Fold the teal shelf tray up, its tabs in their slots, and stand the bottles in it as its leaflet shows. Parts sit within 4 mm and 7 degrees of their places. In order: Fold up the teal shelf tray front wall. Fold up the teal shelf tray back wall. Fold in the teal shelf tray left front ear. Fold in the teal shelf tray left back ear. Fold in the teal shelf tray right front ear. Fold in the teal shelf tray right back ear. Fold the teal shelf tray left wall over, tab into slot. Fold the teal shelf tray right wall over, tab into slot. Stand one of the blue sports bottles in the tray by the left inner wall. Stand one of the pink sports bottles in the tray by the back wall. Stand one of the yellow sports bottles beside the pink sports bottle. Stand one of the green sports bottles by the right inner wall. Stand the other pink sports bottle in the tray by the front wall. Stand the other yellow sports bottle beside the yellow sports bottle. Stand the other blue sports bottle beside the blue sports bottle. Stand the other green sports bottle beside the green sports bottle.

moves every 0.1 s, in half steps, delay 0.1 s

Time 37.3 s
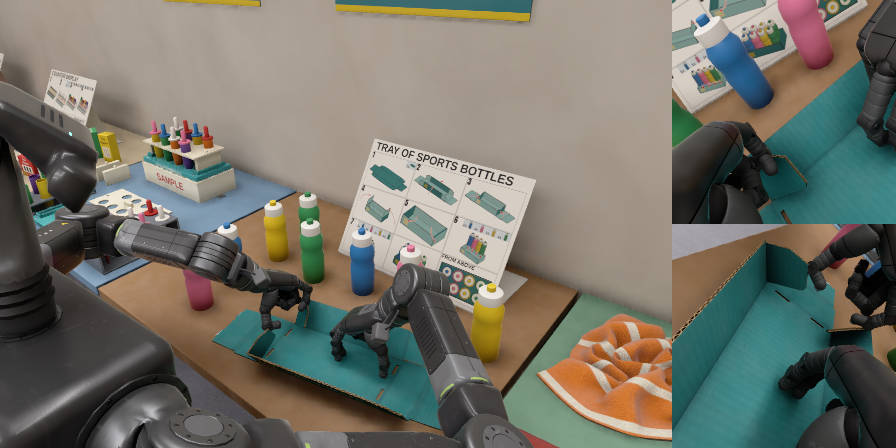C528 R504670430500600501416499554077t517499624i522591625m506591624r490541565l478539559e537631344 L471660452516598492431505428031t516485607i516421607m506456574r490460566l479461560e373617469

L498470492505528505500
L496494493505536505500
L496496491505540505500
L496496491505540505500
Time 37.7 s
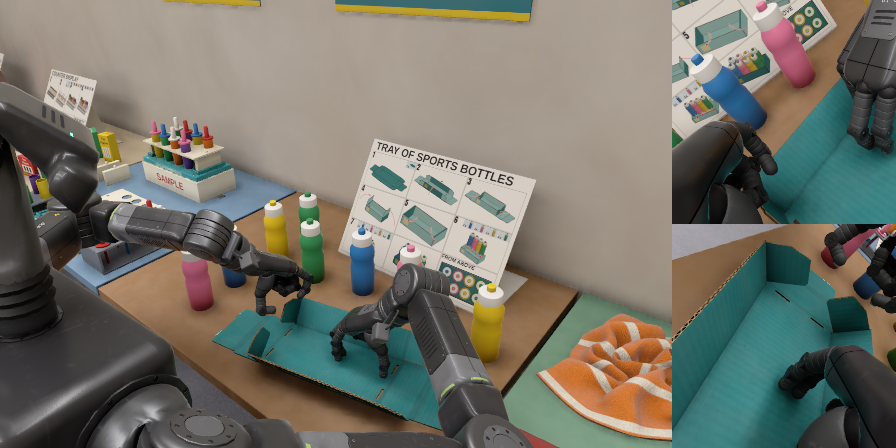C528 R504670430500600501416499553077t517499624i522591625m506592624r490541565l478539559e537631344 L470653450511599493418505444031t516485607i516421607m506456574r490460566l479461560e372611470

L498496490507540507500
L498496492507540507500
L496496491507538505500e492480502
L496496491507540505500e494482501
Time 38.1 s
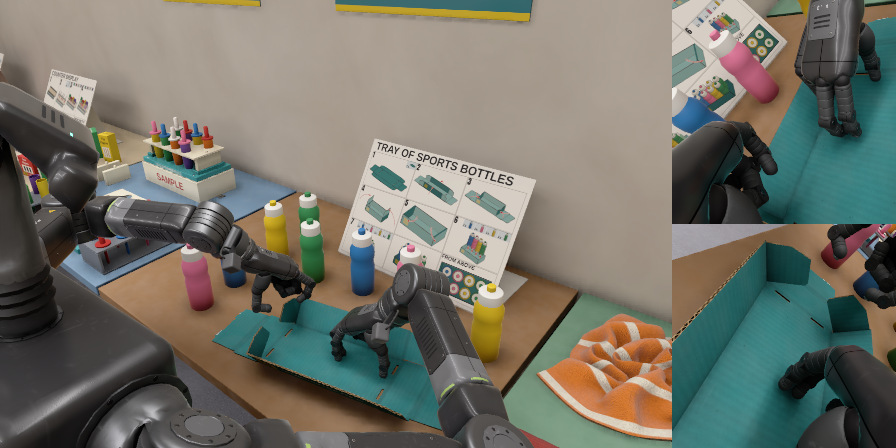C528 R504670430500600501416499554077t517499624i522591625m506592624r490541565l478539559e537631344 L469652449505600496405503470031t516485607i516421607m506456574r490460566l479461560e370609471

L496494491507538505500
L498496492505532505500
L499496494503524504500
L501498496500514502500
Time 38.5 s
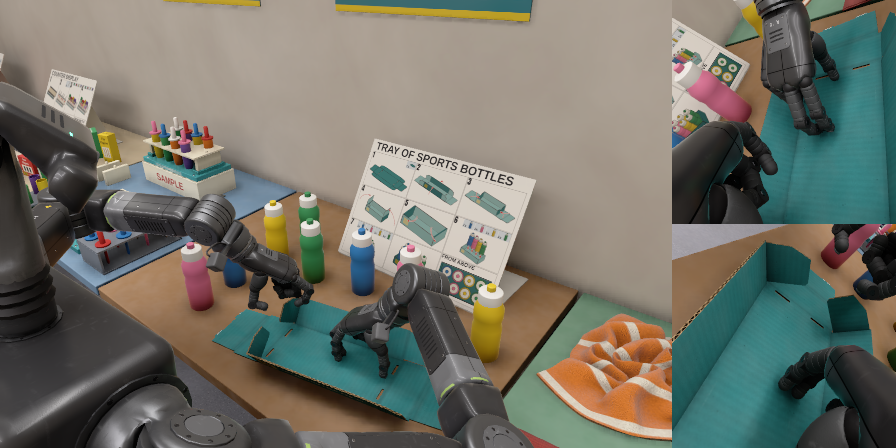C528 R504670430500600501416499553077t517499624i522591625m506592624r490541565l478539559e537631344 L468651447501600499400501492031t516485607i516421607m506456574r490460566l479461560e369606471

hold
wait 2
Lt501500501i500500503m500500501
Lt502504508i500494511m499499512
Lt503513514i502483516m498486534
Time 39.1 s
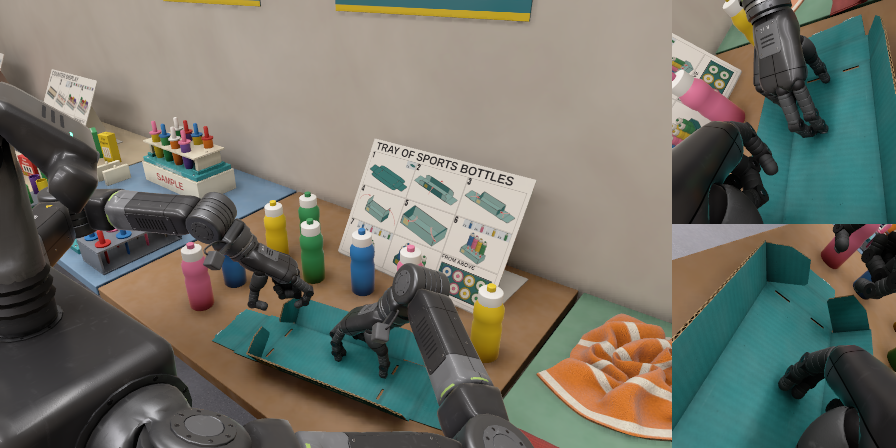C528 R504670430500600501416499553077t517499624i522591625m506592624r490541565l478539559e537631344 L468651446501600500400501499031t516485608i516421609m506456575r490460566l479461560e369606471

Lt499522514i504478512m499463545
Lt498521507i507483505m501443535
Lt499513502i506492501m502455515
Lt499505500i504497500m501474502
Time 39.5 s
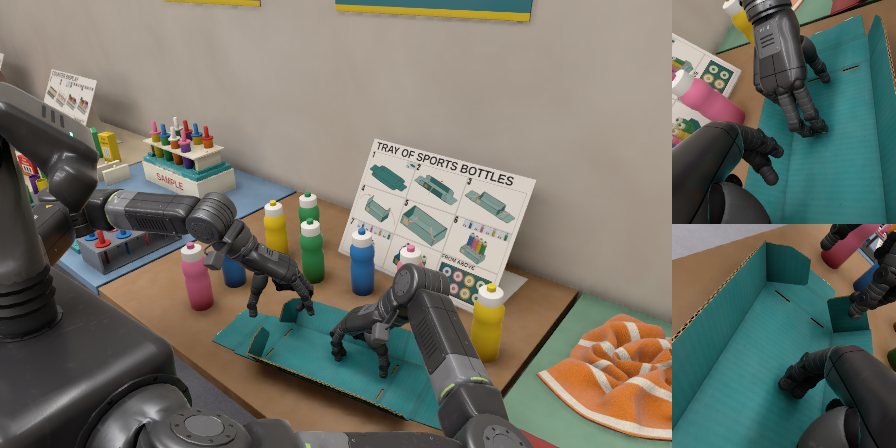C528 R504670430500600501416499553077t517499624i522591625m506592624r490541565l478539559e537631344 L468651446501600500400500498091t516509623i521395624m505410626r490460566l479461560e369606471

Lt499502500
hold
R500514492i501501500 L506502499500506500500t500494501i500505501m500507500
R500480492t498501501i501502500m500502501 L513506493500516500500t500488501i500511501m500511499
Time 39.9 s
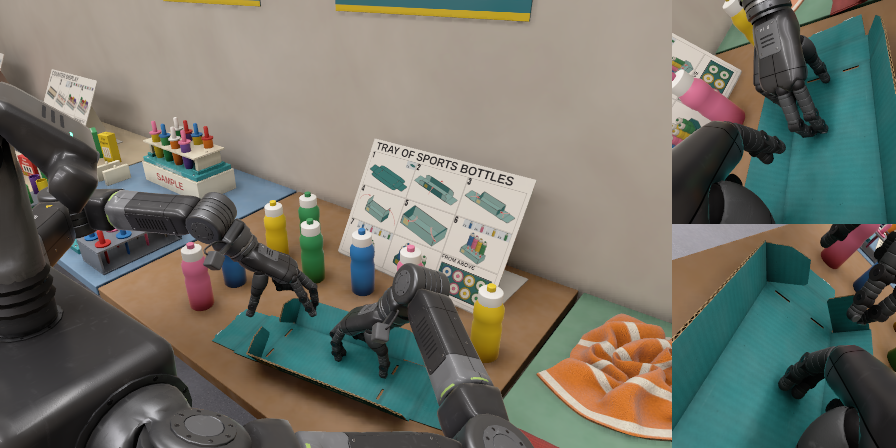C528 R504670430500600501416499553077t517499624i522591625m506592624r490541565l478539559e537631344 L468651446501600500400501499096t515512623i524394624m506395626r490460566l479461560e369606471

R501442494500500500500t499499500i501502500m501502501r500499501l501500501 L520508488500524502500t500486501i500512501m500511500
R501406496502504500500i501502500m501502500 L522506486502530500500i500511500m500505500
R500412488500512500500 L521508484502532500500i500505500m500505500
R504438479498524502500i500501500m500501500 L523512483500532500500i500503500m500505500
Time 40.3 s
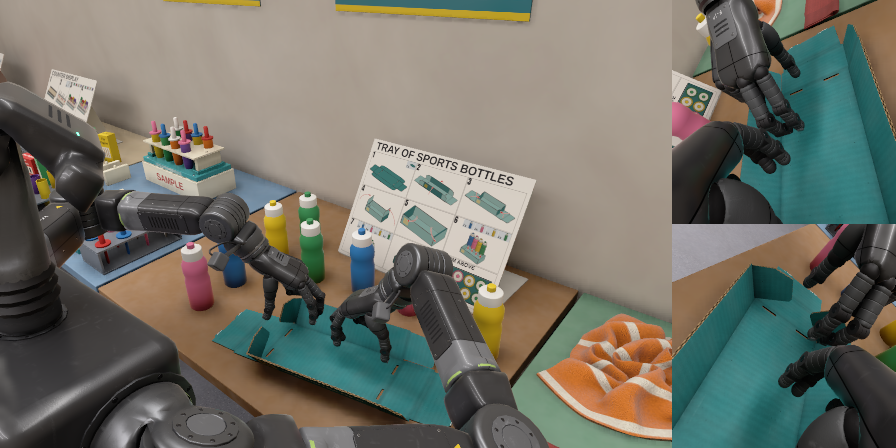C528 R505660429500600500416500554079t515499624i523594625m506594625r490540566l479539559e538627344 L472653445500600500401500514076t515498626i524408626m506407625r490460566l479461560e373607471

R507466472498532502500 L525522483500530500500i500500499m500501500
R511480471500536502500e515486450 L524538485500530500500t500496501i500506500m500507500r500500499l500500499
R509486472500536502500 L516554489500524500500t500499500i500501500m500501500r500499500l500499500
R507488472498536502500 L507562493t500493500i500503501m500503500r500500499l500500499
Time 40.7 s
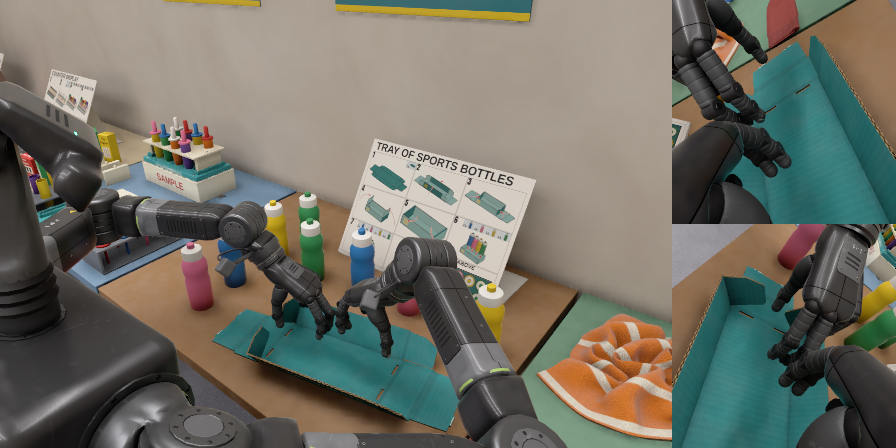C528 R507650424498600500431499573081t515499624i524595625m506595625r490540566l479539560e542623337 L478659442500600500408500538067t515495625i524413625m506413625r490460566l479461559e380610471

R505490475498532502500 L499548496t500501499i500498500m500498500r500500501l500500501e504520497
R506492478500528500500 L498522498
R503496485500520500500 L498504500
R500498492
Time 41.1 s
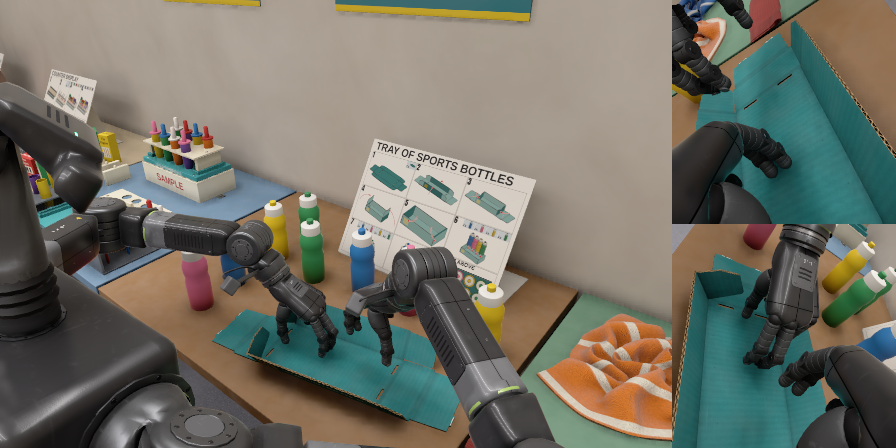C528 R508649419497600500449498586081t515499624i524595625m506595625r490540566l479539560e544622328 L478667441500600500409500541068t515494624i524412625m506412625r490460567l478461560e382614470

Lr500500499
hold
R498498500
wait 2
L496496499
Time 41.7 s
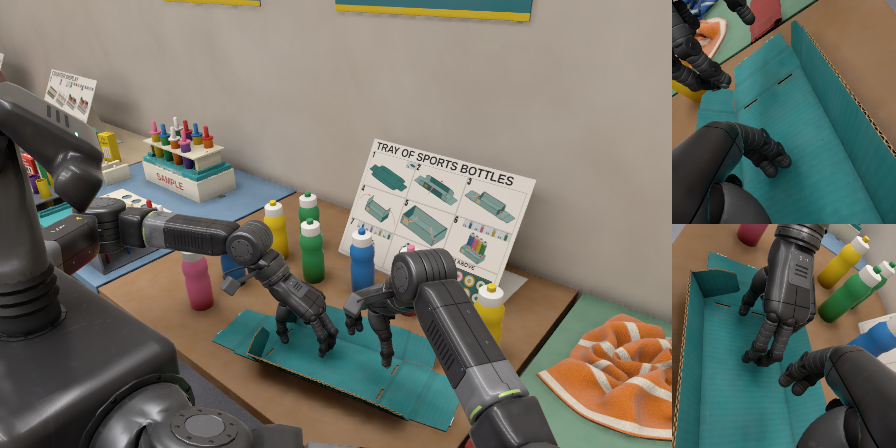C528 R508649419497600500451498587081t515499624i524595625m506595625r490540566l479539560e544622327 L478667441500600500409500540068t515495624i524412625m506412625r490460566l478461560e381614470

hold
hold
hold
L500506498
L500520498500502500500
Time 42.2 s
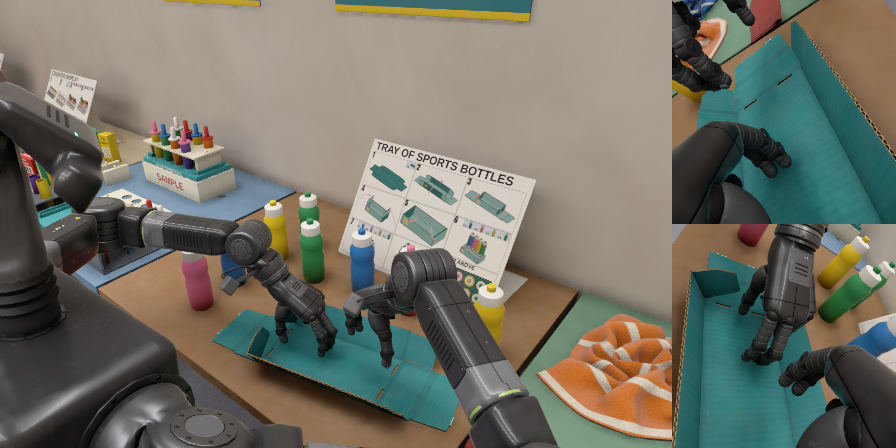C528 R508649419497600500451498587081t515499624i524595625m506595625r490540566l479539560e544622327 L478667441500600500409500540068t515495624i524412625m506412625r490460566l478461560e381614470

L500526498
L500522498
L496522499
L496526499i500499500m501498501
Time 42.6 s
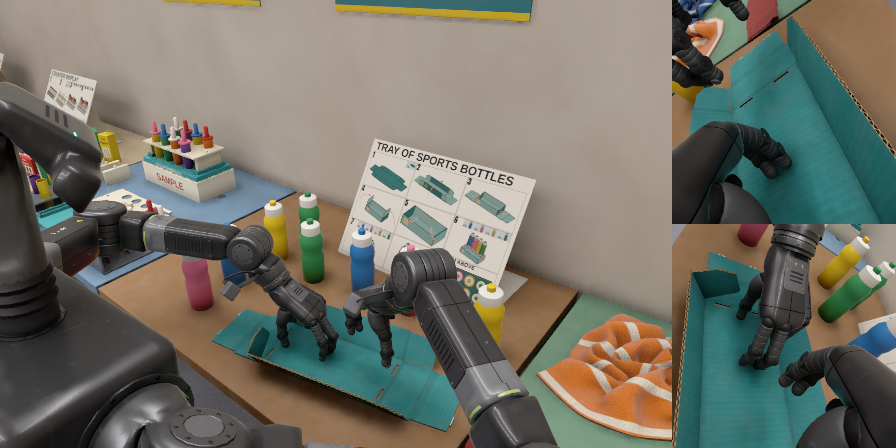C528 R508649419497600500451498587081t515499624i524595625m506595625r490540566l479539560e544622327 L478670441500600500409500541068t515495624i524412625m506413625r490460566l478461560e381616470

Lm501497501
Lt500498501i500498500
Li500497500m501496501
Lm501495501
Lt499497500
Rt500499500i500501500m500499500 Li500496500m501494501
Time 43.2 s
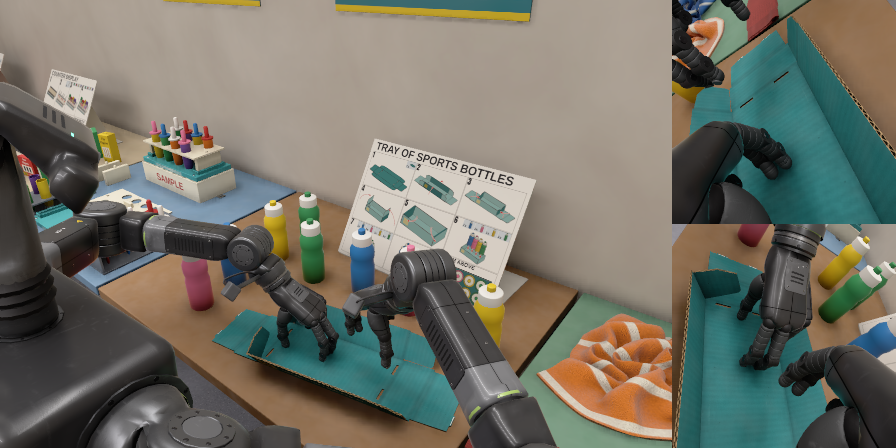C528 R508649418497600500451498587081t515499624i524595625m506595625r490540566l479539560e544622327 L479670441500600500409500541068t515496625i524413625m506414625r490460566l478461560e382616470

Rt500497500i498503500m499489499
Rt500494500i495507500m498465485
Rt500491500i493509499m499453462 Lm501494502
Rt500492499i494506498m501466456 Lt499497501m501493502
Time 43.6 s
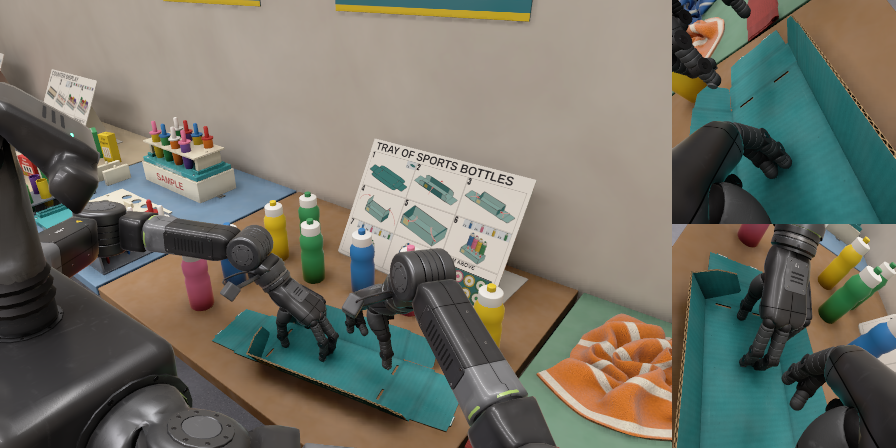C528 R508649418497600500451498587075t515494624i520601625m505568616r490540566l479539560e544622327 L478670441501600500409500541068t515496624i524412625m506413625r490460566l478461560e382616470

Rm501486468
Rm501497486
Li500501500
Rm500500498 Li500502500m501491501
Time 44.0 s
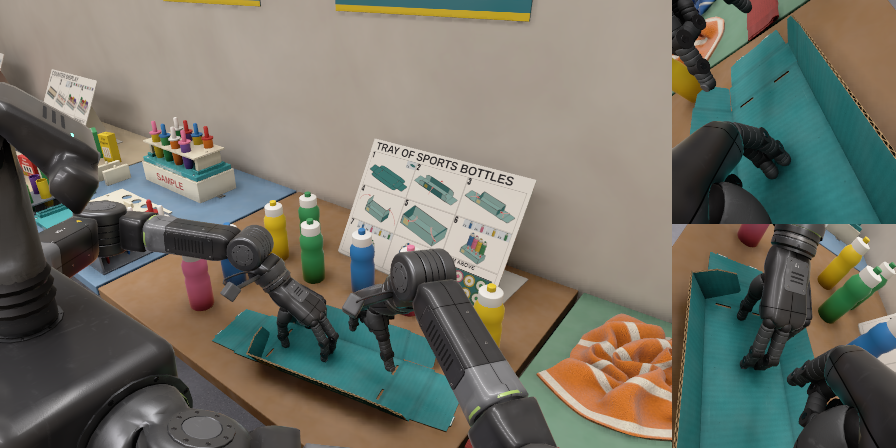C528 R508648418497600500451498587070t515488623i515602625m506544576r490540566l479539560e544622327 L478670441501600501409500541070t515496625i524409625m506413625r490460566l478461560e382616470

R502500498500506500500t500505501i500495500m500500499 L496530499t499496500m501491502
R506504489500518502500t500510501i500490500
R508506480498526502500t500512501i500491500 Lm501490502
R509508476498530502500t500511499i500494498
